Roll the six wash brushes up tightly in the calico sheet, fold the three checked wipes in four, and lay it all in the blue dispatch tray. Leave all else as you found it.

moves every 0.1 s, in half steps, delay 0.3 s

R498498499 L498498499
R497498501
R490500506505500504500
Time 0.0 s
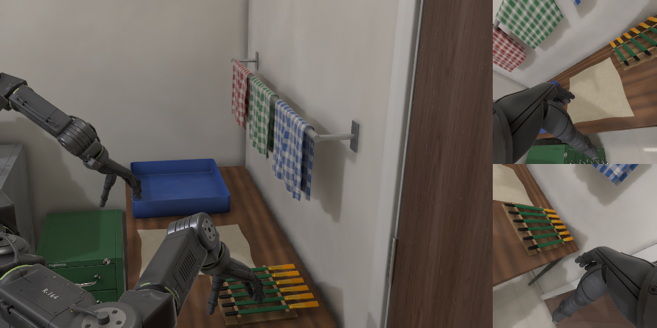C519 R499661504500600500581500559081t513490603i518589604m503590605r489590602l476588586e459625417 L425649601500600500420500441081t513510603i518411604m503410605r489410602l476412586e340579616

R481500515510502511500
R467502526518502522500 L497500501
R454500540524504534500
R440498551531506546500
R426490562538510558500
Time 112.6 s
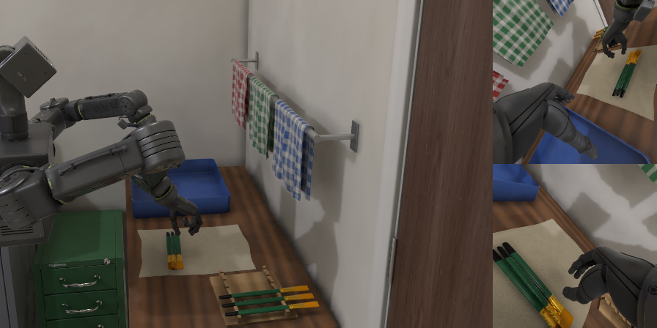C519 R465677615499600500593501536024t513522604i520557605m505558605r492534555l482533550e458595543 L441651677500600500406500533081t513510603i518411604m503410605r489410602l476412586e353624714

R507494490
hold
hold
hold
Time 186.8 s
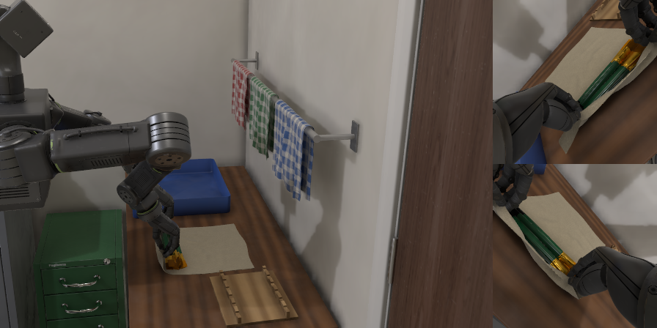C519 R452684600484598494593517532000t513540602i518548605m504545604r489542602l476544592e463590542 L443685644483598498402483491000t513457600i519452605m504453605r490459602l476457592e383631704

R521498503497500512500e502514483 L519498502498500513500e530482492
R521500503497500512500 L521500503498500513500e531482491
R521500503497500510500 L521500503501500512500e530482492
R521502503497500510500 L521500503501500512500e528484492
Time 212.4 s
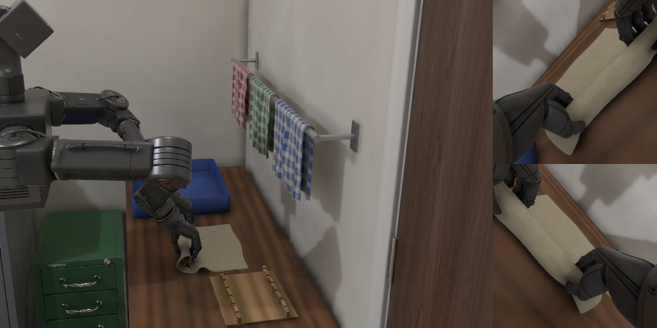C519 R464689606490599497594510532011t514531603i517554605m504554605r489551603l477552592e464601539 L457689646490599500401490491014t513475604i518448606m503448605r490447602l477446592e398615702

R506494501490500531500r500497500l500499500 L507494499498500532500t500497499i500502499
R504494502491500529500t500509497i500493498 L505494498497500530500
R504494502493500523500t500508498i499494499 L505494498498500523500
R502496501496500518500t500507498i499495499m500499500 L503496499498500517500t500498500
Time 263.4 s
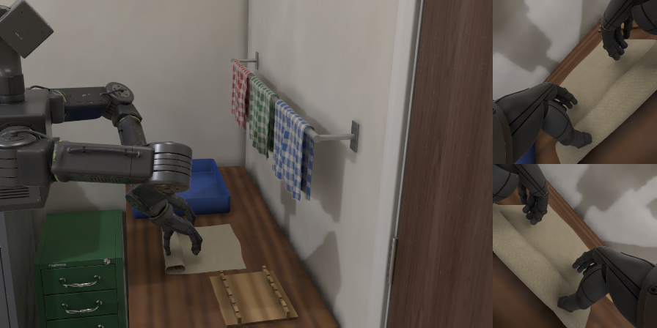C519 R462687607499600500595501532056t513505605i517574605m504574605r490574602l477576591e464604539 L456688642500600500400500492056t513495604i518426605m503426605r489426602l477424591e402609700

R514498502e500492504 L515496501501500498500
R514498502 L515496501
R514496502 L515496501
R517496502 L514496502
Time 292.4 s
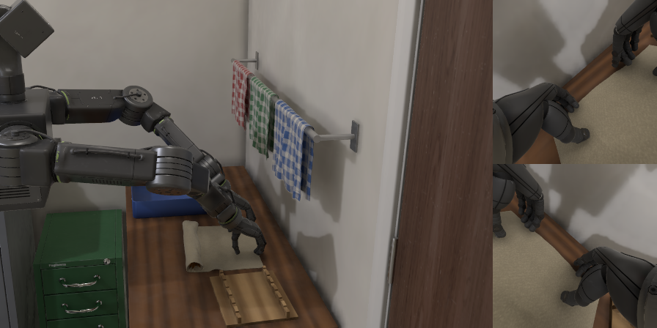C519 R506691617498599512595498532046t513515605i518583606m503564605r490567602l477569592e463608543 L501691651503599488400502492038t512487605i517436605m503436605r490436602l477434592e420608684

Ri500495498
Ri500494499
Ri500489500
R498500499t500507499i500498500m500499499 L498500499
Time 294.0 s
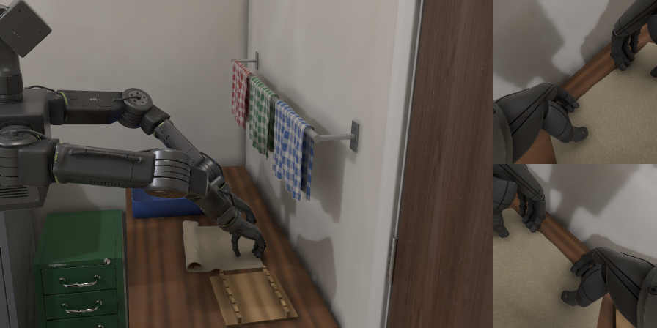C519 R506693617498599512595498532036t512515604i517564605m503564605r490564602l477566592e463610544 L501693650503599488400502492036t511485604i517436605m503436605r490436602l477434592e420609682

R493504497t504534487i500483495m500491497r500496500l500496500 L491506500t504466487i500517495m500509498r500504500l500504500
Rt504534484i500481494m500489497r500496500l500497500 L491504500t504466484i500519494m500512498r500504500l500504500
R490502497t503521489i500486495m500490498r500494500l500495500 L489504499t502479489i500513495m500510498r500505500l500505500
R492504498t502515492i499486495m500493499r500494500l500494500 L490504497t502487493i499514495m500508498r500506500l500506500
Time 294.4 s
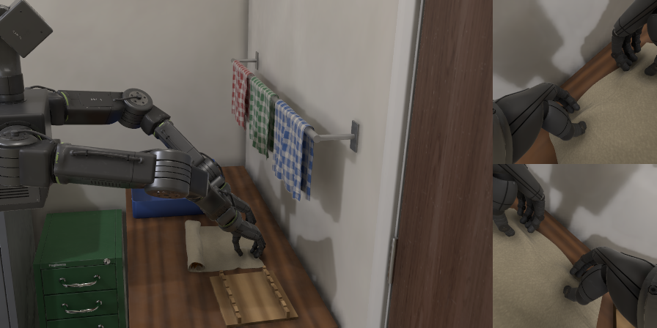C519 R506693617499599512595498532016t514529602i517555604m503560604r490559602l477560592e463610544 L501693650503599488400502492016t514471602i517445604m504439604r490441602l477439592e420610683

R492504498t502513494i498484495m500494500r500494500l500494500 L490504497t501491496i499513496r500506500l500506500
R493504497t502514493i498483494r500495500l500495500 Lt502490495i499514495m500504500r500506500l500505500
R491504496i499482493m501495499r500496500l500496500 L492504498t502490495i499514495l500504500
Rt504516490i500480492m501493498r500496500l500496500 L491506500t503486492i498516494m500504500r500504501l500504500
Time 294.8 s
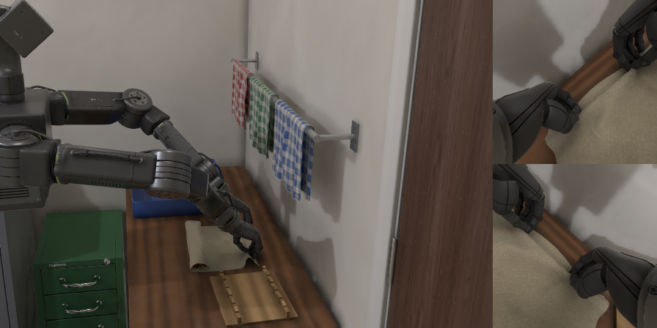C519 R505693617499599512595497532000t514544597i518551604m503550602r490553602l477554592e463610543 L500693650503599489400502492000t514454596i518450603m504452601r490447602l477445592e419610684

R493504497t504516490 L489506499m500504499
R493506497t504518488i500479491m500493498 Lt503484489i500519492m500505498r499503501l500503500
R493506497t503520487i498478490m500493497r500498500l500498500 L491506500t504482488i502521491m501505498
R493506497m500493497 L491506500i502521491m501505498l500502500
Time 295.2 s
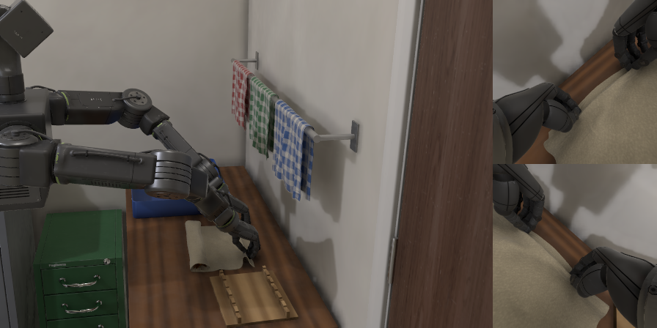C519 R504693617499599512595497532000t514544598i517551605m504549603r490548602l476549592e463610543 L500693650503599488400502492000t513454597i516450604m503454602r490453601l477451592e419610684

Rr500498501 Lm501505498r500501500
Rt503520487i497477490l501499500 Lt504481487i501521490m500506498l500501500
Rm501493497r499498500 Li499521490r500501500l500501500
Rt503521486r500495498l500499500 Lr500501501l500501500
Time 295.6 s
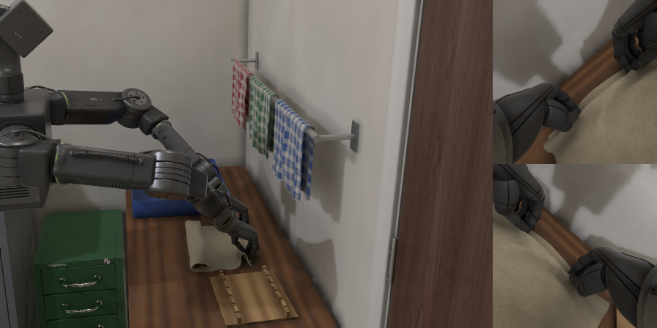C519 R504693617499599512595497532000t515544598i519551605m503546603r490546602l476547592e463610542 L499693650503599488400502492000t513454598i517451605m504456602r489455602l476453592e419610685

R497506496i497476489l500499500 Lt505480486r500501501l500501500
Rt503522485m500492497l500499500 L496508503m501505497
Rr500498499 Li499522490r500501500l501501500
Rl500499500 Lm501506497
Ri497475488l500499500 L496506500
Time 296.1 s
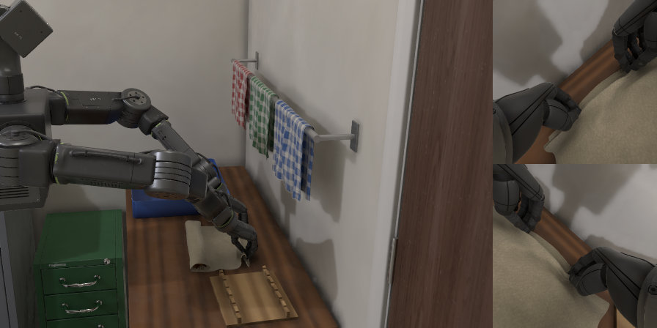C519 R504693617499599512595497532000t515544599i519551606m504546603r490541601l477545592e463610542 L499693650503599488400502492000t513454598i517452605m503457603r490457602l476455592e419610685

Rm501492496 Lt504479485l500501500
hold
hold
R497506496m500492496 Li498522489
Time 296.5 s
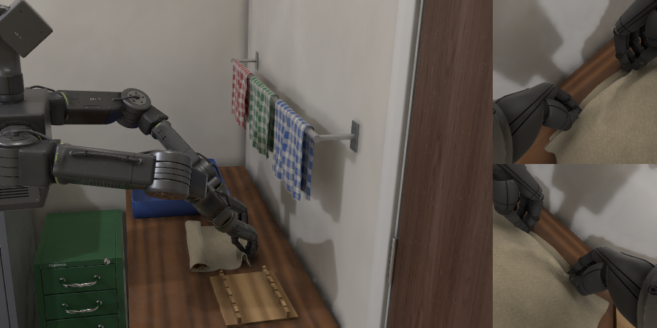C519 R504693616499599512595497532000t515544599i519551606m503545604r490540600l477544592e463610542 L499693650503599488400502492000t514454598i518452605m504457603r490458601l477456592e418610685

hold
R497504496 L496504500
R497500496 L496500500
R496494494 L496494500
R495486493 L494486499
R492476494t504523484 L491478500
R489468495 L487468498
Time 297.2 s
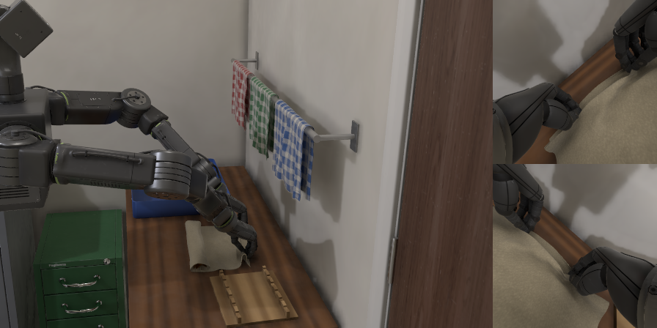C519 R503693617499599512595497532000t514544599i518551606m503545604r490540600l477544592e463610542 L498693650503599488400502492000t514454599i518452605m505457603r490458602l477457592e418610685

R485464495 L484464497501500498500
R480460495l500499500 L480460495
R474460494 L475458492t499513506i500501500m499496503l500501500
R478466494501500498500 L476466495t499508506i500505500m499500502r500504500l500504500
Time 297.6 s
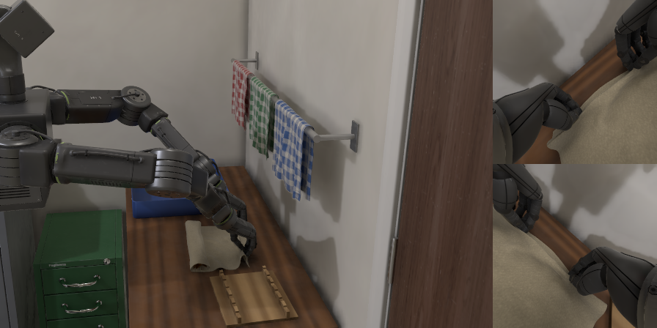C519 R503690616498599512595498532000t514544599i518551606m503545604r490540600l477544592e464608540 L498690650503599488400502492000t514454599i518452605m505457603r490458602l477457592e417608687

R485478495 Li500506500m499501502
Lt499503503i500508499m500504501
Lt499500501i499510497m500505500
R498500499 Lt500501500i499506498m500500499r500496500l500496500
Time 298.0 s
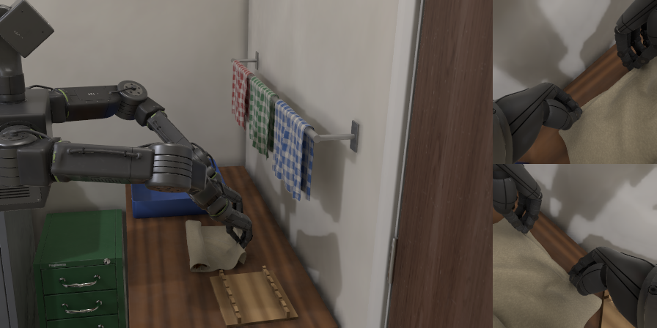C519 R499684615499599512595497532000t514544599i518551606m503545604r490540600l477543592e464604537 L494684649504599489400503492000t513458602i518451606m504456605r490459602l477458592e415604690

R498498499 Lt500503500m500499499
hold
Lt500500499i499506498m500500499
L498498499m500501500
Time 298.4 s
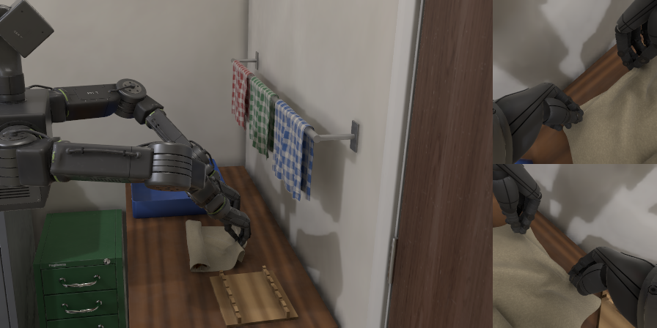C519 R499683615499599512595497532000t514544599i518551606m503545604r490540600l477543592e464603536 L494683649504599489400503492000t513461605i518454606m503460606r490461602l477460592e414604691

Lt500498499
Lm500501500
hold
hold
L503500499t500500499i500504499m500499500l500499500
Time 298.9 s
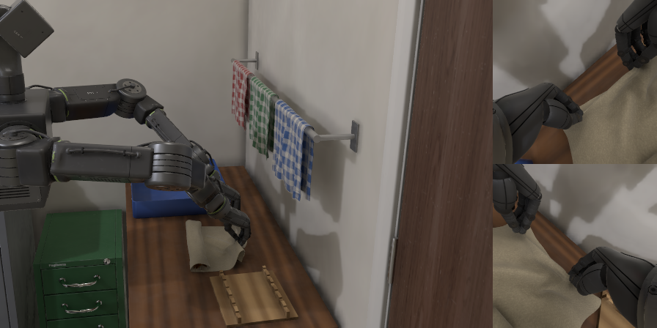C519 R499683615499599512595497532000t514544599i518551606m503545604r490540600l477543592e464603536 L494683649504599489400503492000t513461603i518454606m503459605r490458602l477456592e414604691

L505500498t499504500i500501499m500497500r500497500l500497500
L509502500t499508500i500498499m500494500r500495500l500495500
L512502499t499512501i500492500m500489501r500492500l500494500
L513504502t500508501i500495500m500494500r500495500l500495500
L513504500t500509501i500492500m500492500r500492500l501493500
L513504500t500505501i500496500m500496500r500495500l500494500
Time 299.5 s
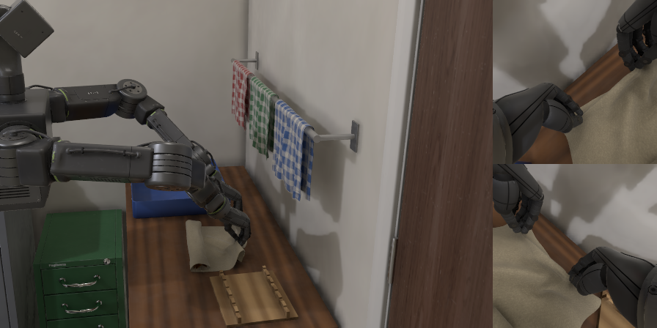C519 R499683615499599512595497532000t514544599i518551606m503545604r490540600l477543592e464603536 L495683649503599488400503492000t512466603i518454606m503455605r490454602l477452592e415604690

L513502500t500507500i500494500m500493500r500493500l500493500
L512502499t501503500i499497500m500496500r500496500
L511502501t501505500i499495500m500494500r500494500l500494500
L509506500t500503500i500497499m500497500r500497500l500496500
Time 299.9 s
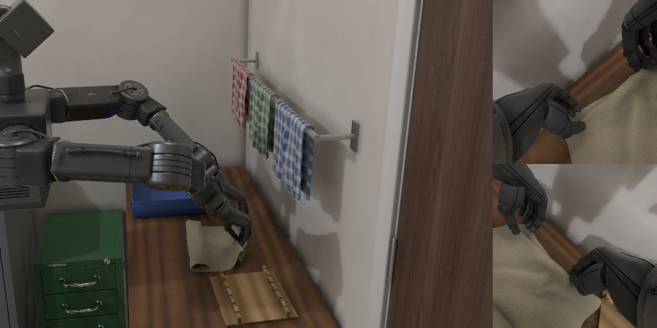C519 R499683615499599512595497532000t514544599i518551606m503545604r490540600l477543592e464603536 L497684649503599489400502492018t512476605i518445606m503446605r490446602l477445592e416605688

L507508499t500505500i500495500m500495500r500495500l500495500
L504510500i500497500m500497500
L503512499t500505500i500496500m500496500r500496500l500496500
L500514500t500504500i500496500m500496500r500496500l500496500
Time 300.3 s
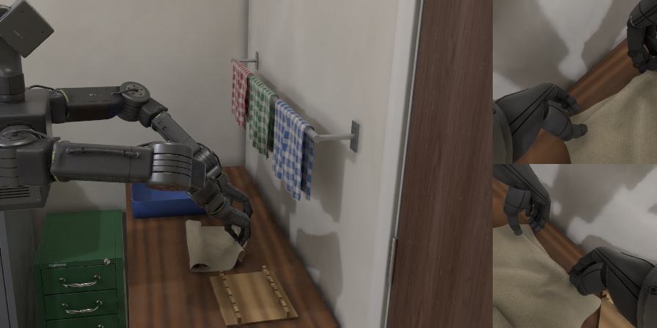C519 R499683615499599512595497532000t514544599i518551606m503545604r490540600l477543592e464603536 L499685650503599489400503492028t512481604i518441605m503440605r490440602l477438592e417605687

L498514499t500504500i500496500m500496500r500496500l500496500
L498514499
L498514499
L498514499
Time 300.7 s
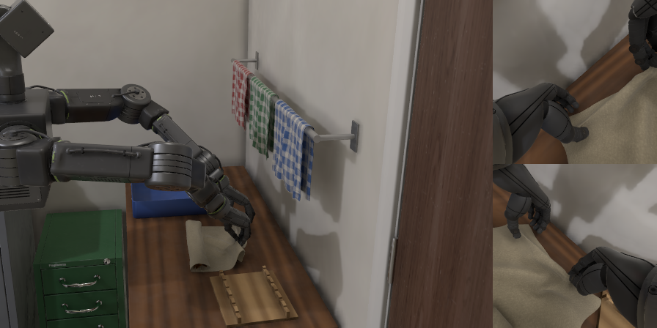C519 R499683615499599512595497532000t514544599i518551606m503545604r490540600l477543592e464603536 L500687650503599489400502492038t512486604i518435605m503435605r490435602l477433592e418607686

L498516499
L498516499
L498514499
L498510499t500497500i500501500m500501500r500503500l500502500
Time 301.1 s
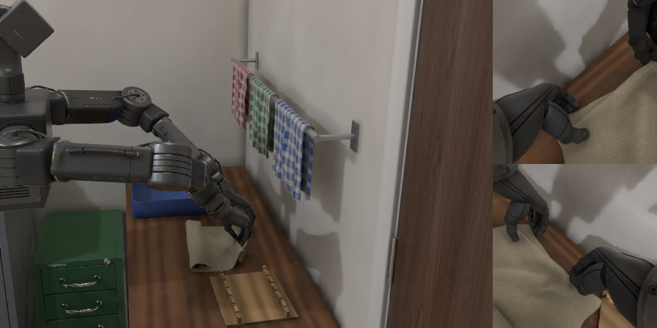C519 R499683615499599512595497532000t514544599i518551606m503545604r490540600l477543592e464603536 L500690650504599489400503492042t512488604i518434605m503433605r489433602l477431592e418609685

L496506498t501491499i500504499m500502499
L496504498t500497500i500501500m500501500r500504500l500504500
Lt501492499i500504500m500503500r500505500l500506500
Lt500503500i500500501m500501500r500500501l500500499
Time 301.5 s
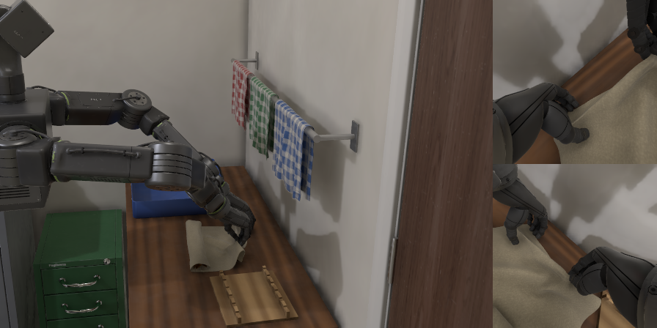C519 R499683615499599512595497532000t514544599i518551606m503545604r490540600l477543592e464603536 L500692650503599489400503492040t512486604i518434605m503434605r490434602l477433592e419611685

Lm500501500r500498500l500498500
Lt500502501i500501500r500501500l500501500
Lt500492499i500505499m500502500r500505500l500505500
Lt501483497i500509498m500504500
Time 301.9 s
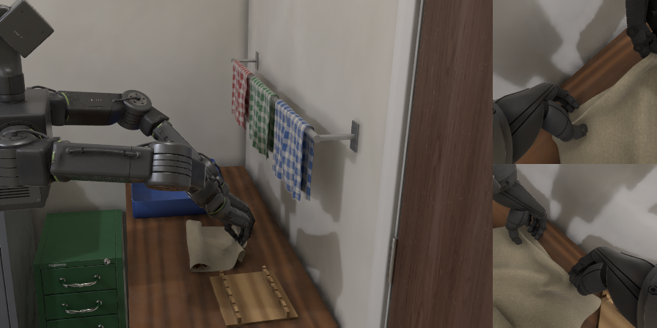C519 R499683615499599512595497532000t514544599i518551606m503545604r490540600l477543592e464603536 L500693650504599489400503492033t513482604i518437606m503436605r489437602l477436592e419611685

Lt501481495i500510498m500505499r500504500l500503500
Lt502479493i500512497m500507499r500503500l500503500
L496498498t501489496i500507498r500504500l500504500
Lt501491497i500507498m500506499r500504500l500504500
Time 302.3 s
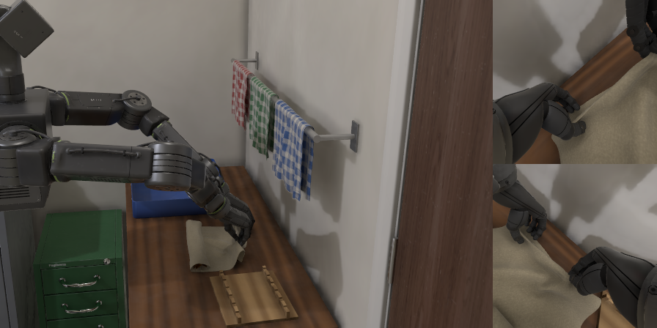C519 R499683615499599512595497532000t514544599i518551606m503545604r490540600l477543592e464603536 L500693650504599489400503492019t513472603i517443604m503438605r490441602l477440592e419611685

Lt500498500i500504499r500505500l500504500
Lt499502502i500502500m500502500r500504500l500504500
Lr500503500l500504500
Lt499515505i500495502m500500502r500498500l500498500
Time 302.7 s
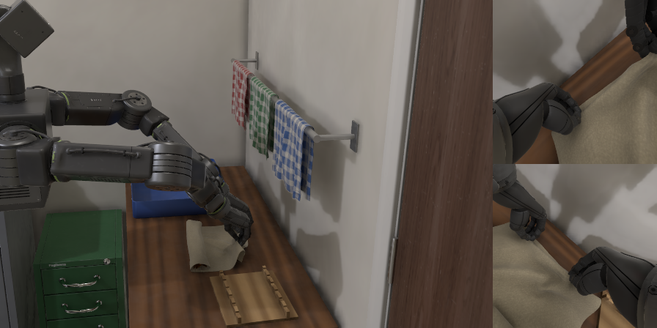C519 R499683615499599512595497532000t514544599i518551606m503545604r490540600l477543592e464603536 L500693650504599489400503492000t514459598i518451603m503446604r490446602l476444592e418611685

L496498498t499512504i500496502r500500499l501500500
Lt499508503i500495502m500498501r500501500l501501500
Lt500493498i500503499m500501499r500503500l500503500
Lt502482493i499509497m500504498
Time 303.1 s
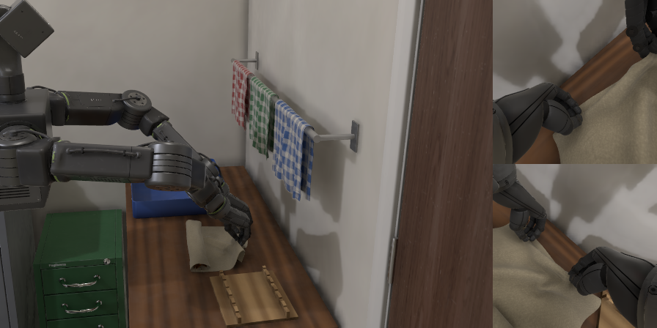C519 R499683615499599512595497532000t514544599i518551606m503545604r490540600l477543592e464603536 L500693650504599489400503492007t513467603i518449604m503446605r490448602l476446592e418611685

Lt503475488i499513495m500507497
Lt504473484i499515494m501508497
L496498498i500514494r500501500l500501500
Li500516493m500505499r500502500l500502500
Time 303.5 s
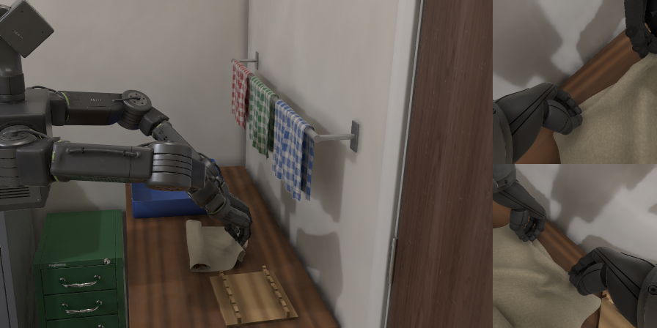C519 R499683615499599512595497532000t514544599i518551606m503545604r490540600l477543592e464603536 L500693650504599489400503492000t513461601i517451604m503449604r490450602l477449592e418611685

Lt505481487i499517492m500506498r500502500l500503500
Lt499513508i497497502m500500502r500504500l500505500
Li498493505m500499503r500505500l500505500
Lt500517511i500495504m500500503r500505500l501505500
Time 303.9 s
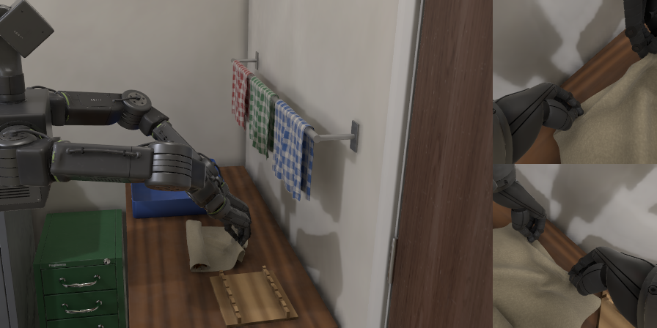C519 R499683615499599512595497532000t514544599i518551606m503545604r490540600l477543592e464603536 L500693650504599489400503492000t514447594i520460601m504454602r490452602l476450592e418611685

Lt501515509i500500502m500503501r500505500l501505500
Lt501513508i499503501m500504501r500505500l500505500
Lt501511506i499505499m500505500r500504500
Li499508498m501506500
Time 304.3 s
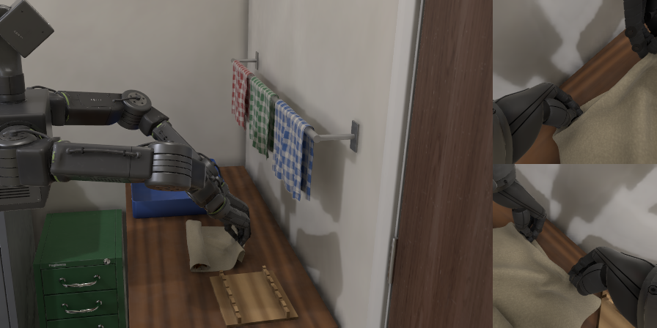C519 R499683615499599512595497532000t514544599i518551606m503545604r490540600l477543592e464603536 L500693650504599489400503492000t512447597i518455605m503455605r489457602l477456592e418611685

Lt503495498i498515494m501507497
Lt505480488i496521490m502510494
Lt507471479i495524486m502512492
Li495522487m502511493
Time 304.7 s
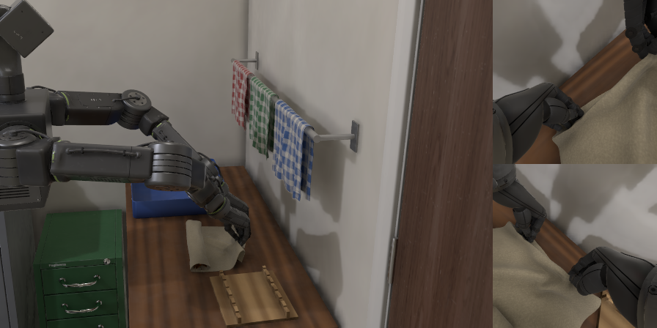C519 R499683615499599512595497532000t514544599i518551606m503545604r490540600l477543592e464603536 L500692650504599489400503492000t512451601i519456606m503460606r489462602l476460592e418611685

Lt507478483i496520488m501507496
Lt508480485
hold
hold
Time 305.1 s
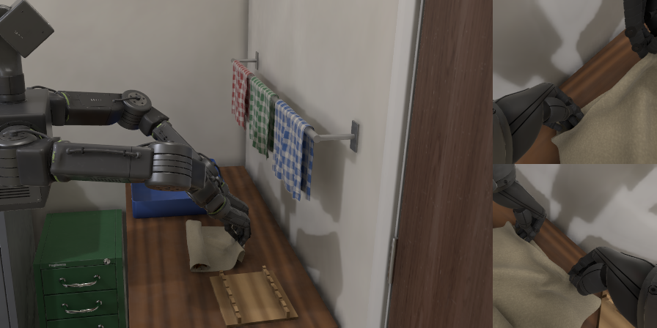C519 R499683615499599512595497532000t514544599i518551606m503545604r490540600l477543592e464603536 L500693650504599489400503492000t511443597i518463603m504466602r489462602l476460592e418611685

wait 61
L498496499t507482487i497518490m501505497
L498494499t505489493i497514493m500503499
L498488499t504496498i498511495m500501500
L498484499t503500501i498510496m500499501
L500480500t502504502i498507497m500496501r500498500l500498500
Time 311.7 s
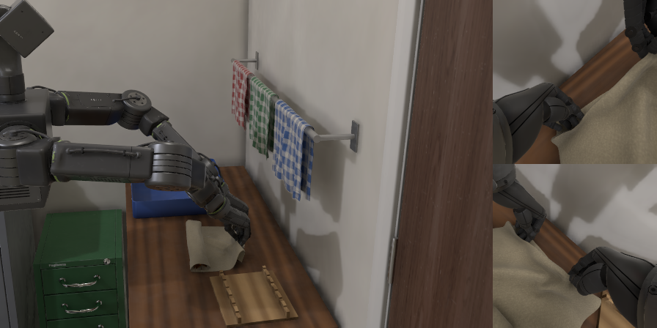C519 R499683615499599512595497532000t514544599i518551606m503545604r490540600l477543592e464603536 L500693650504599489400503492000t511443597i518461604m504467602r489462602l476460592e418611685

L500478500t502510504i499504498m499495502
L501478498t502516504i498498500m499489503r500491501l500493500
L501478498t501517506i499501500m499492504r500498500l500498500
L500482500t501521506i499497500m499490503r500495500l501495500
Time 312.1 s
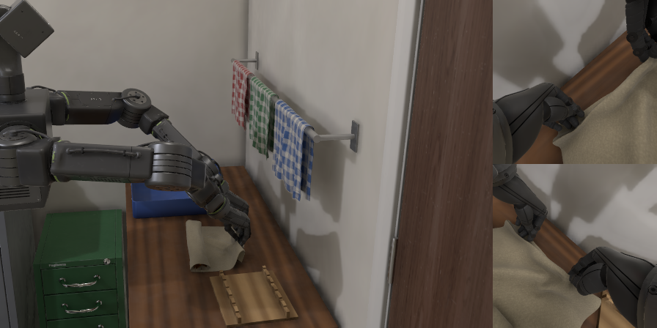C519 R499683615499599512595497532000t514544599i518551606m503545604r490540600l477543592e464603536 L500691650504599489400503492000t511446599i520458606m504467602r489462602l476460592e418610685

Lt501518507i500499500m499490504r500500499l500499500
L498492499t501523507i500493500m499489503r500494500l500495500
L496494498t500520508i501494500m498488505r500499500l500498500
Lt500526509i501488500m498482505r500494500l500494500
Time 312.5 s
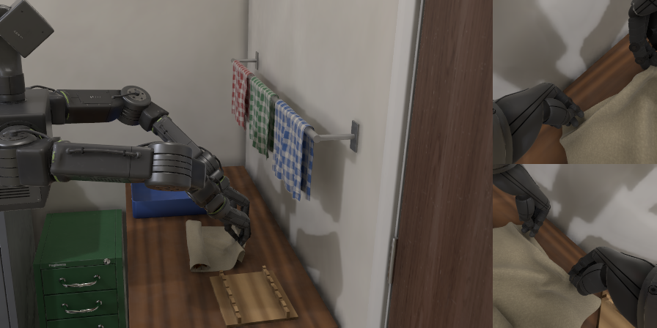C519 R499683615499599512595497532000t514544599i518551606m503545604r490540600l477543592e464603536 L501687650504599489400503492000t512447598i518459605m504467601r489456602l477455592e418608686

Lt499522509i502491501m498488505r500499500l500499500
L496498498t499526509i502486502m498485505r500495500l500494500
L496498500t498522508i502491503m498488505r500499500l500499500
L494496499t498527507i503486503m498486504r500495500l500494500
